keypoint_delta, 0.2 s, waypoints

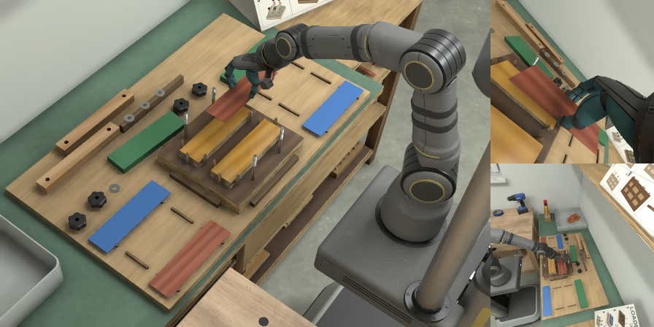R 63 1158 1154, -1 100 0, -81 0 59, 40, tips 13 14 105, 18 66 106, 4 68 106. Base. Camera 1326, 5 78 63, 100 -6 0

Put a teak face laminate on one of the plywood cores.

R453511460488500509511500492t501510499i500495499m500496499 B500500500
